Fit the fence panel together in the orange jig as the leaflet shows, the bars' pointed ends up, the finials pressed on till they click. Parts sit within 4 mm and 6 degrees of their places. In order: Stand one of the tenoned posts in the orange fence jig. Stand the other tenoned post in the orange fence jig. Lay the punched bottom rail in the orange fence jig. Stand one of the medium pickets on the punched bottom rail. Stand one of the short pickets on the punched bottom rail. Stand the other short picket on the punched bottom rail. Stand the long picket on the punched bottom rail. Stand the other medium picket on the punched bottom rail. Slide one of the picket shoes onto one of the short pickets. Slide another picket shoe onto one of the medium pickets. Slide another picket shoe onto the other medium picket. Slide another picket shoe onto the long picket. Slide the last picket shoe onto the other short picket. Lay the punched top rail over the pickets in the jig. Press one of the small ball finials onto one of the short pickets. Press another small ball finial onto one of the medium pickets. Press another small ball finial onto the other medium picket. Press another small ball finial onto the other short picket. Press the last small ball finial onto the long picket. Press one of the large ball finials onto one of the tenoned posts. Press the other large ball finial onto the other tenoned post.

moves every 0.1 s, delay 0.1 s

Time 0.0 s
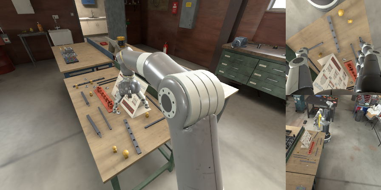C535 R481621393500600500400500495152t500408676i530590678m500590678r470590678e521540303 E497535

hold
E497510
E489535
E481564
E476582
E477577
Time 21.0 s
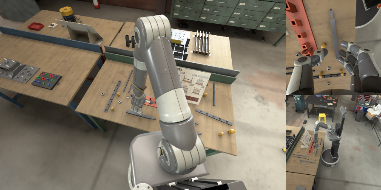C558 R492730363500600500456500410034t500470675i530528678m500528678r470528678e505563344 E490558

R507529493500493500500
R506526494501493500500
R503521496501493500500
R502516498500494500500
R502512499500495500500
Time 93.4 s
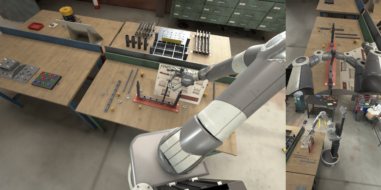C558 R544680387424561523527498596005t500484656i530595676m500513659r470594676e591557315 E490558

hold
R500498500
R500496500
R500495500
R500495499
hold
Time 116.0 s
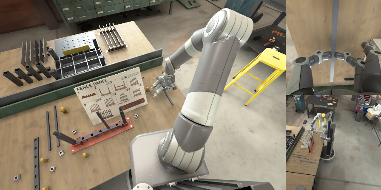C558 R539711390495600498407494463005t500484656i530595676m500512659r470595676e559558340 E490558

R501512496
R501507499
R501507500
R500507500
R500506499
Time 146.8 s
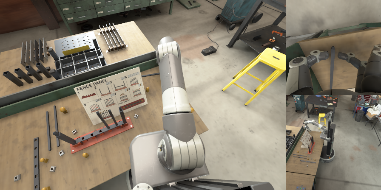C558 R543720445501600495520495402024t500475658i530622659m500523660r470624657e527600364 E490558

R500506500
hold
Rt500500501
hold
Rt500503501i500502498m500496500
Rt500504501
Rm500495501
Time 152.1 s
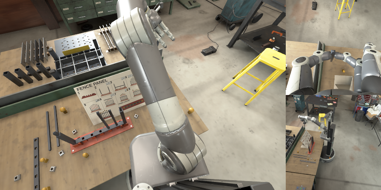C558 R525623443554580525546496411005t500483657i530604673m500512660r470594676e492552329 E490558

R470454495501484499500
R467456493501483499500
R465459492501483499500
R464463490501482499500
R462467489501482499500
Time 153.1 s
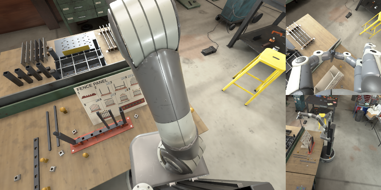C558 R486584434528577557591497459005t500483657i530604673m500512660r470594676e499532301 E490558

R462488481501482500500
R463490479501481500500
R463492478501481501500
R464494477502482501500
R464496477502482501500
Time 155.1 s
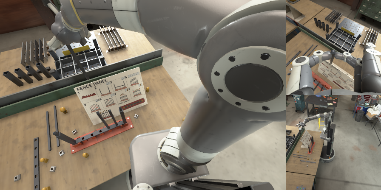C558 R415588369439567541554498584005t500483657i530604673m500512660r470594676e528521273 E490558

R489524456500481502500
R491526456500481502500
R493528455499481502500
R496530455499482502500
R497531455499483502500
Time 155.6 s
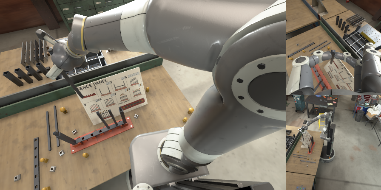C558 R409601344426565518522498598005t500483657i530604673m500512660r470594676e531521272 E490558

R499531456499483501500
R500532457499484501500
R501533458499484502500
R501534458499484502500
R501535458499484502500
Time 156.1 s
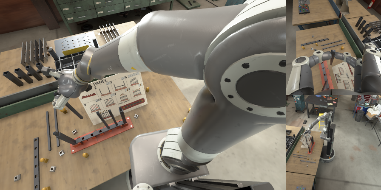C558 R408619320422563494491498600005t500483657i530604673m500512660r470594676e527521273 E490558

R500534460499485501500
R500528468499488501500
R500522477499490501500
R500518484500493501500
R500515488500494500500
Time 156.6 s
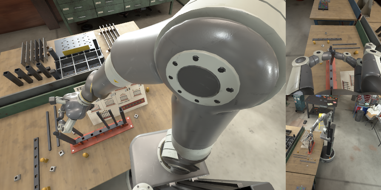C558 R408636300424560475467498594005t500483657i530604673m500512660r470594676e515522277 E490558

R500512491499496500500
R500510496500497500500
R500507498
R500503499
hold
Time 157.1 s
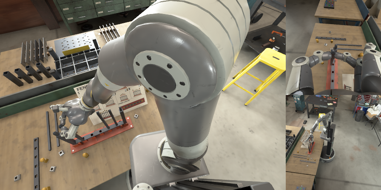C558 R408643296426560469460497592005t500483657i530604673m500512660r470594676e508524279 E490558

R500499500
hold
hold
hold
R499500502
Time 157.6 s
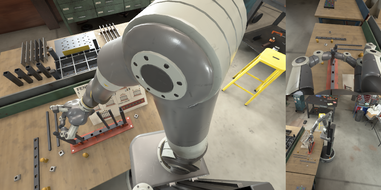C558 R407643296426560469460498592005t500483657i530604673m500512660r470594676e508524280 E490558

R498501503e493502499
R497502504e492502499
R497502503e494502501
R498501505
R498501505
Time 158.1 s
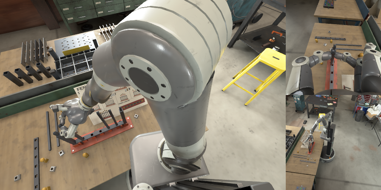C558 R406644297426560469460498592005t500483657i530604673m500512660r470594676e505525280 E490558

R497501504
R497501503
R499502502
R501502501
R501503500
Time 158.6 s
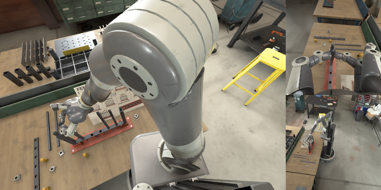C558 R405645299426560469460497592005t500483657i530604673m500512660r470594676e503526281 E490558

R501503500
R501503500
R500503500
R500503500
R500503501499500500500
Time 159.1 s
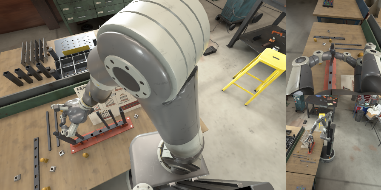C558 R405648299426560469460498592005t500483657i530605672m500512660r470594676e501527281 E490558

R500504501
R500504501
R500504500
R501504500
R501505500
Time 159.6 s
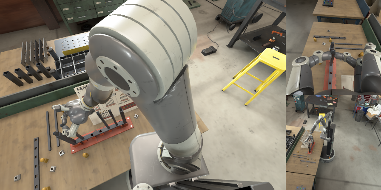C558 R404650300426560469460498592005t500483657i530605672m500512660r470594676e498528283 E490558

R501505500
R500504500
R500504500
R501505500
R501505500
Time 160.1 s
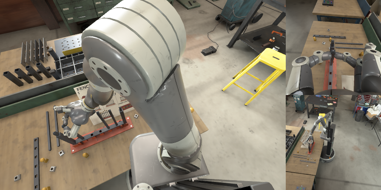C558 R404653300426560469460498592005t500483657i530605672m500512660r470594676e495529284 E490558

R501504500
R500504500
R500505500
R500505500
R501504500
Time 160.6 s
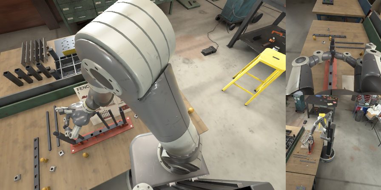C558 R404656300426560469460498592005t500483657i530605672m500512660r470594676e493530285 E490558

R501504500
R501505500
R500505500
R500499500
R501499500
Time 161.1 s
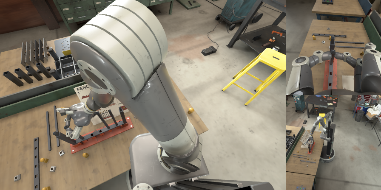C558 R404658300426560469460498592005t500483656i530605672m500512660r470594676e490531286 E490558

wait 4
Rm500478487
Rt500507496i500501499m500489494
R500499500t500499500i500501500m500499500
Rt500498500i500501500m500501500
Rt500497500m500502500
Rt500497499m500503499
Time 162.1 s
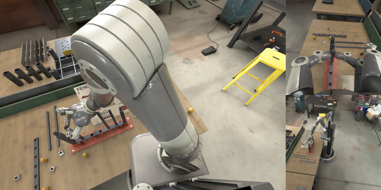C558 R404658300426560469460498592008t500482657i530604673m500513661r470594676e491531286 E490558

Rt500492501i500506496m500509499r500510495
Rt500493501i500508495r500517491
R502496501t500497501i500514490r500517491
R505489502i500509493r500516490
R508479504i500506495r500514490
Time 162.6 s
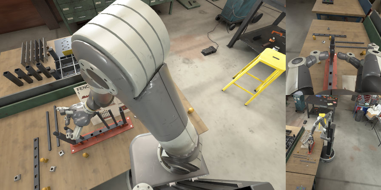C558 R405657300426560469460498592024t500475658i530611668m500522660r470609669e492531285 E490558

R509468505i500506494r500511491
R509462505i500508493r500507494
R507461504i500508494
R505467502r500502498
R504476501
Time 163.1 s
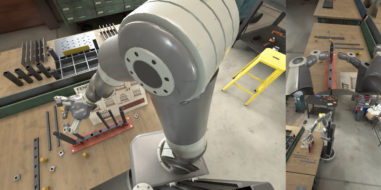C558 R409640302426560469460498592024t500475658i530623658m500523660r470623658e509524280 E490558

R503486500
R502495500
hold
hold
hold
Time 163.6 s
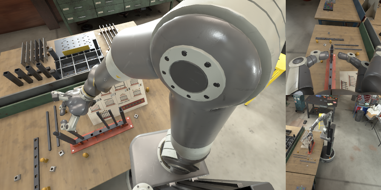C558 R410633302426560469460498592024t500475658i530625657m500523660r470624657e515523278 E490558

B499500498
B496500493
B493500486
B489500479
B485500471
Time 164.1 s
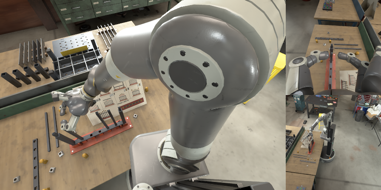C558 R410633302426560469460498592024t500475658i530625657m500523660r470624657e515523278 E490558

B481501464
R501499500 B477501457
R501500501 B474501452
B471501446
B468502440
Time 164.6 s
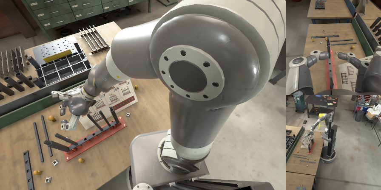C558 R411633302426560469460498592024t500475658i530625657m500523660r470624657e515523278 E490558

B466502434
R501499500 B464502431
B461503428
R500500500 B459503424
B458503422
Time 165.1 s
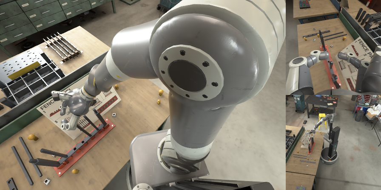C558 R411633303426560469460498592024t500475658i530625657m500523660r470624657e515523278 E490558

B458503421
B457504419
B456504417
B456504419
B456504420
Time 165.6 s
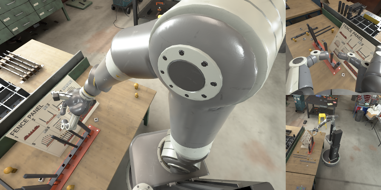C558 R411633303426560469460498592024t500475658i530625657m500523660r470624657e515523278 E490558

B457503421
B459503423
B460503425
B462503428
B464503432
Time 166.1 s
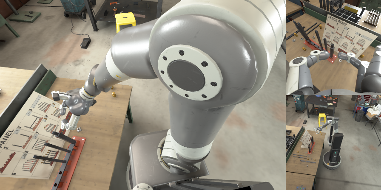C558 R411633303426560469460498592024t500475658i530625657m500523660r470624657e515523278 E490558

B466503437
B469502443
B472502449
R499500500 B474502453
B478502459
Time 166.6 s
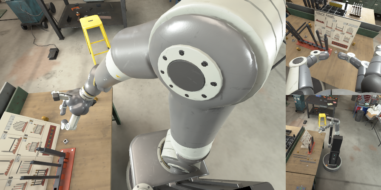C558 R411633303426560469460498592024t500475658i530625657m500523660r470624657e515523278 E490558

R500500499 B482501467
B486501473
B489501479
R500500500 B493501485
hold
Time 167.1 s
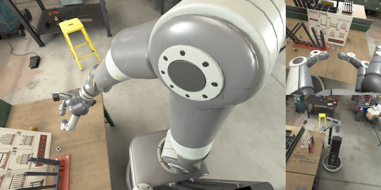C558 R411633302426560469460498592024t500475658i530625657m500523660r470624657e515523278 E490558

R499500500 B498501500
B494501508
B488501518
B482501529
R500500498 B477500540
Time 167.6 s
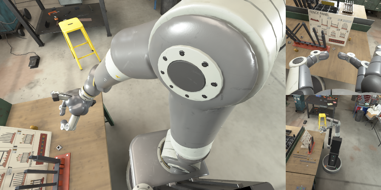C558 R410633302426560469460498592024t500475658i530625657m500523660r470624657e515523278 E490558

R500500498500499500500 B473500550
B469499558
B464498566
B460497573
R500499498 B457497576
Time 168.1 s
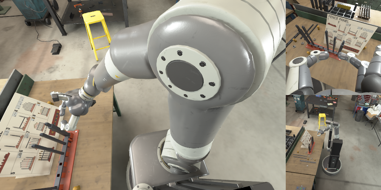C558 R410634302427560468459499591024t500475658i530625657m500523660r470624657e515523278 E490558

B454496579
B451496583
B450495585
B449495586
B448494585
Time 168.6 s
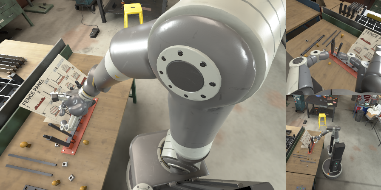C558 R410633302427560468459499591024t500475658i530625657m500523660r470624657e515523278 E490558

B448494584
B449495580
B450495576
B451495575
B454495570
